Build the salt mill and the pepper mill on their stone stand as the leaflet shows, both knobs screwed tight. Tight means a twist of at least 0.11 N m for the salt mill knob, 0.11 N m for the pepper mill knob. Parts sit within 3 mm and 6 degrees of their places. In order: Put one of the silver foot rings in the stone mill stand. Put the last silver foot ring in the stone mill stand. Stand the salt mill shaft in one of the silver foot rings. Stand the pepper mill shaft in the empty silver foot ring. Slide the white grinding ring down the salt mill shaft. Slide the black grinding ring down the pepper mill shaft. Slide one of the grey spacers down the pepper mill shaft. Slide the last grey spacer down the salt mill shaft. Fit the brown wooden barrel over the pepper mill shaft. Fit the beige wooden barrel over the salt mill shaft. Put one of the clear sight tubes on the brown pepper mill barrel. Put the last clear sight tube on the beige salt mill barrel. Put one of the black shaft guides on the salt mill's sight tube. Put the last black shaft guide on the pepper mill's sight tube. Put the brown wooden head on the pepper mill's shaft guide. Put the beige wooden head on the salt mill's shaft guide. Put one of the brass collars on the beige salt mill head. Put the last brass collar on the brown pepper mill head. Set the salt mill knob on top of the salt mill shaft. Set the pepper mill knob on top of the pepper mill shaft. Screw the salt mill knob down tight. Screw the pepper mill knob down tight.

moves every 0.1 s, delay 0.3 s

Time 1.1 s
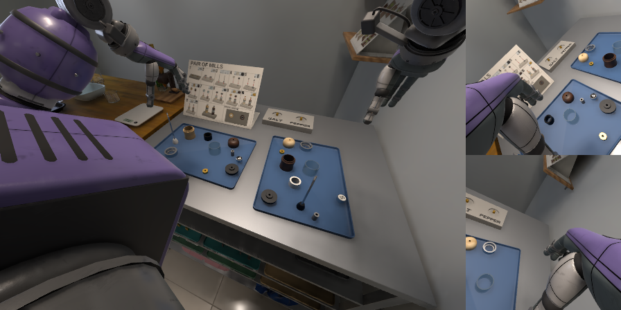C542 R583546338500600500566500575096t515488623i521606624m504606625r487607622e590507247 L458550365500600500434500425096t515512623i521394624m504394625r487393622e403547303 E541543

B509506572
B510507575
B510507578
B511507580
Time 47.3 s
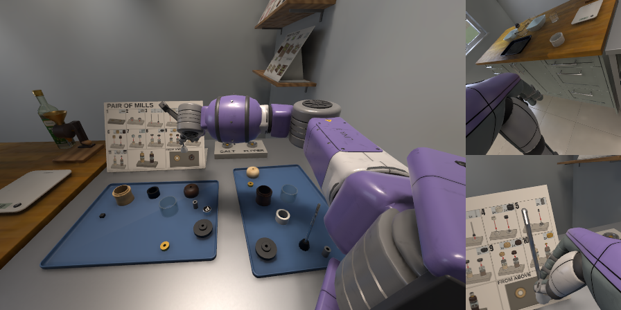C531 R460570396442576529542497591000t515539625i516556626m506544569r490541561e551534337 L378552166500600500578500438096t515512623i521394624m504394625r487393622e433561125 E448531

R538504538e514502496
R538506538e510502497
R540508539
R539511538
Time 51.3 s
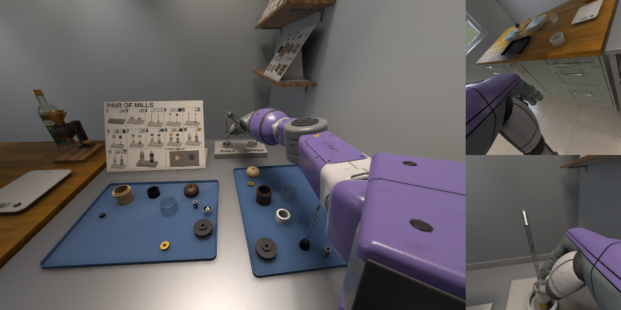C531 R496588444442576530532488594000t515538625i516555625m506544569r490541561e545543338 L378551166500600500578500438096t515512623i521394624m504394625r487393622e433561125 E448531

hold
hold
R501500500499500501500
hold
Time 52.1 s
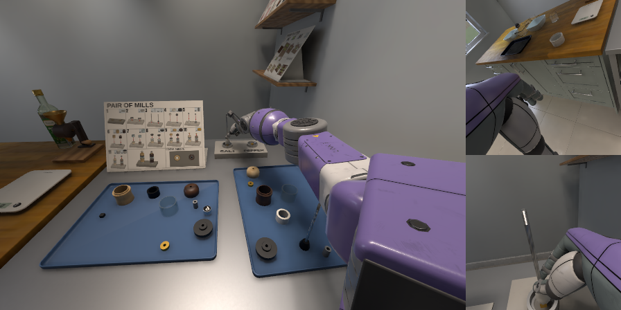C531 R496588444440575528532490594000t515538625i516555625m506544569r490541561e544544338 L378551166500600500578500438096t515512623i521394624m504394625r487393622e433561125 E448531

R500501500
R500502500
R500503500
R500500500
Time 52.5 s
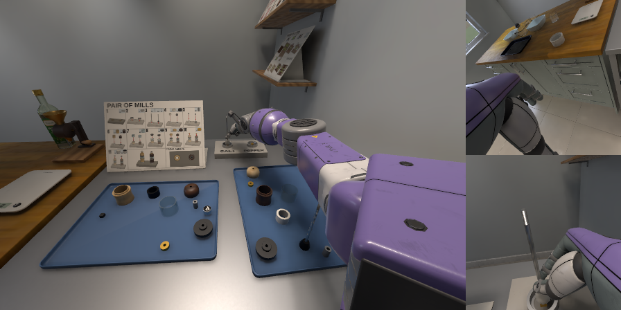C531 R496588444440575527531491595000t515538625i516555625m506544569r490541561e544544338 L378551166500600500578500438096t515512623i521394624m504394625r487393622e433561125 E448531

hold
hold
hold
hold
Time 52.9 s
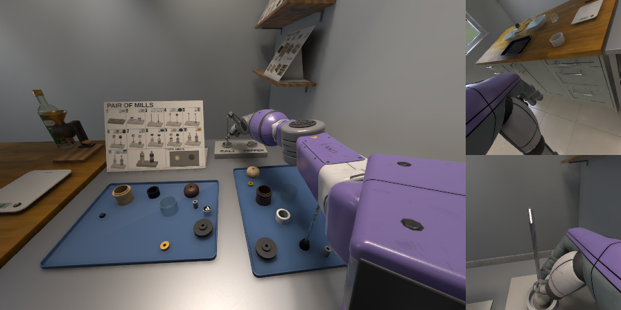C531 R496589444440575527531491595000t516538625i516555625m506544569r490541561e543544338 L378551166500600500578500438096t515512623i521394624m504394625r487393622e433561125 E448531

hold
hold
R500498500
R500497500
R500497500
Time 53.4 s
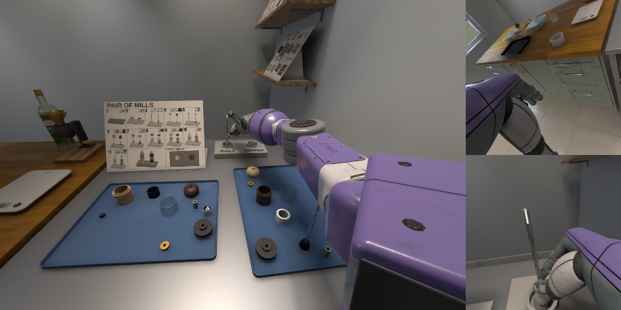C531 R496589444440575527531491595000t516538625i516555625m506544569r490541561e543544338 L378551166500600500578500438096t515512623i521394624m504394625r487393622e433561125 E448531

hold
hold
hold
hold
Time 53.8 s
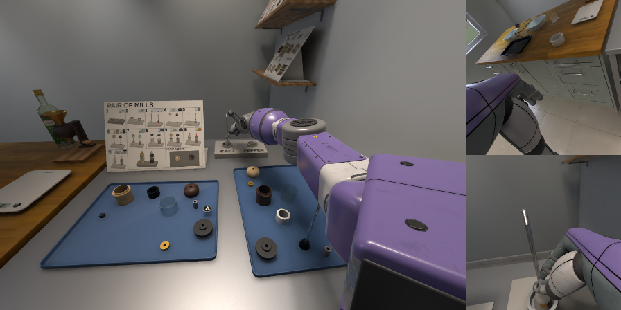C531 R496588444440575527531491595000t516538625i516555625m506544569r490541561e544544338 L378551166500600500578500438096t515512623i521394624m504394625r487393622e433561125 E448531

hold
hold
R500501500
R500501500499500500500
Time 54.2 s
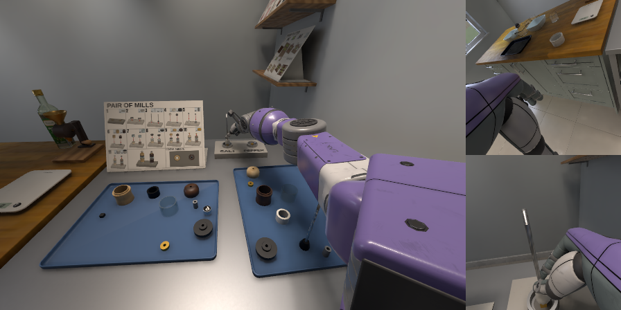C531 R496588444440575527531491595000t516538625i516555625m506544569r490541561e544544338 L378551166500600500578500438096t515512623i521394624m504394625r487393622e433561125 E448531

hold
hold
hold
R499500500499500501500
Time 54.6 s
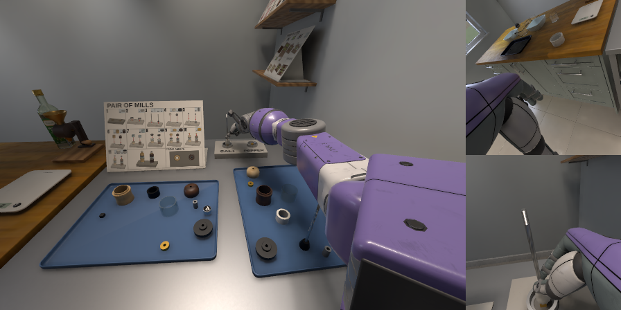C531 R496588444440575527531492595000t516538625i516555625m506544569r490541561e543544338 L378551166500600500578500438096t515512623i521394624m504394625r487393622e433561125 E448531

hold
R500501500
R501502500
hold
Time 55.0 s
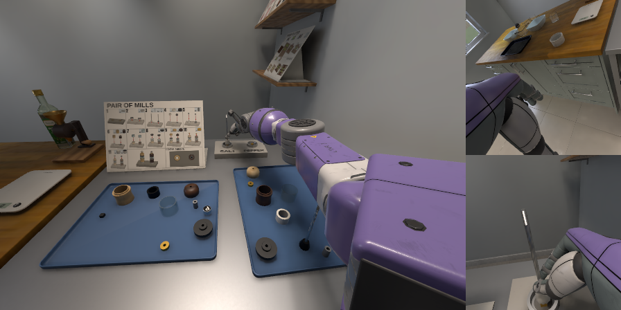C531 R496588444439575526531493595000t516538625i516555625m506544569r490541561e542544338 L378551166500600500578500438096t515512623i521394624m504394625r487393622e433561125 E448531

R500501500
R500502500
R500504500
R500505500
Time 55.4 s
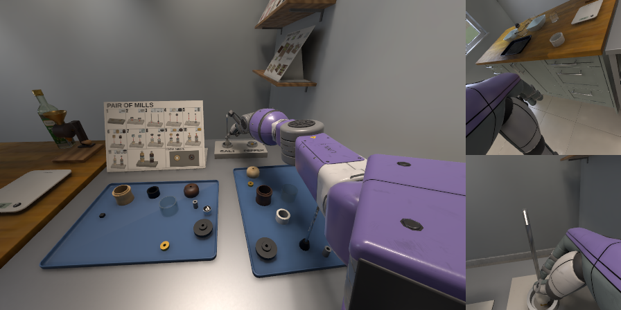C531 R496589444439575526531493595000t516538625i516555625m506544569r490541561e542545338 L378551166500600500578500438096t515512623i521394624m504394625r487393622e433561125 E448531

R500505500
R500503500
hold
hold
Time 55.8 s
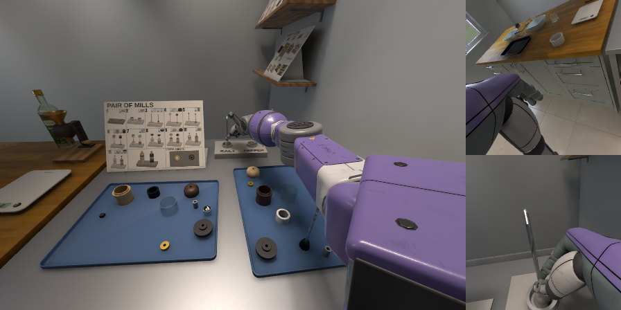C531 R496591444439575526531493595000t516538625i516555625m506544569r490541561e542545338 L378551166500600500578500438096t515512623i521394624m504394625r487393622e433561125 E448531

hold
Re499496501
hold
Re498493501
hold
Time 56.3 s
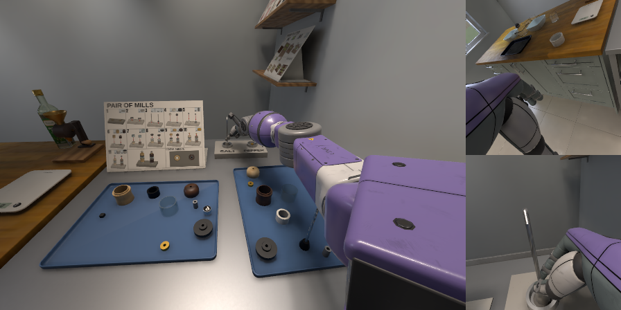C531 R496591444439575526531493595000t516538625i516555625m506544569r490541561e541546338 L378551166500600500578500438096t515512623i521394624m504394625r487393622e433561125 E448531

Re497493501
hold
R500500500e497494501
hold
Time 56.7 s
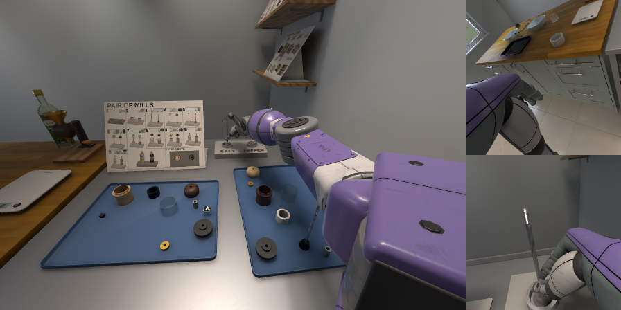C531 R496591444439575526531493595000t516538625i516555625m506544569r490541561e540543338 L378552166500600500578500438096t515512623i521394624m504394625r487393622e433561125 E448531

hold
hold
Rt500504499i500497499
Rt500501500i500499500
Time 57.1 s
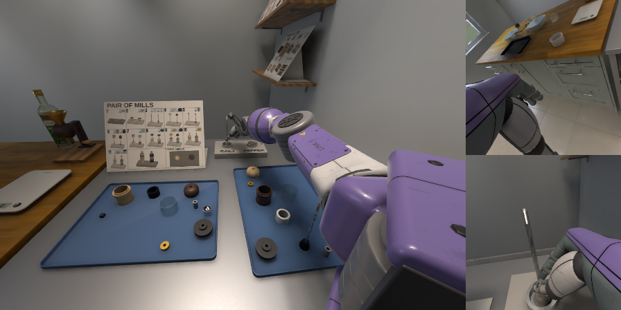C531 R496591444439575526531493595000t516538625i516555625m506544569r490541561e540541338 L378552166500600500578500438096t515512623i521394624m504394625r487393622e433561125 E448531

Rt500499500i500501500
Rt500499500i500501500
Rt500498500i500502500
R501499500t500497500i500503500
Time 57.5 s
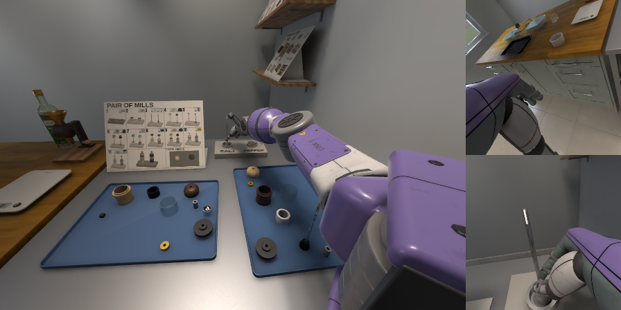C531 R496591444439575526531493595000t515537625i516556626m506544569r490541561e540541338 L378551166500600500578500438096t515512623i521394624m504394625r487393622e433561125 E448531

R503495499500499500500t500494500i499506500m500500501r500500501
R506492497t500493500i499507500m500500502r500499503
R510489495r500499504
R513486494m500500502
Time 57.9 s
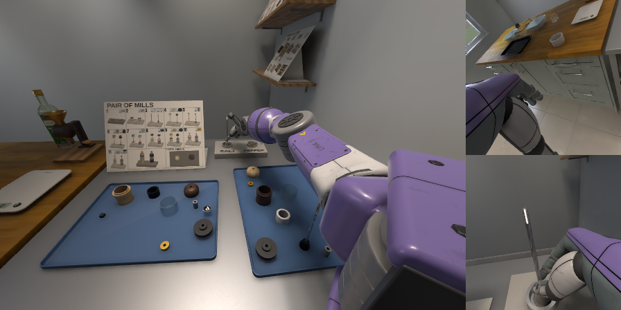C531 R497591444439575526531493595001t515535625i516558626m506544569r490541561e541541338 L378551166500600500578500438096t515512623i521394624m504394625r487393622e433561125 E448531

R516488492t500500499m500500502r500500502e528489496
R519492488m500500502e534493493
R525494478499497500500m500500502r500500501e548498487
R529493468500494500500
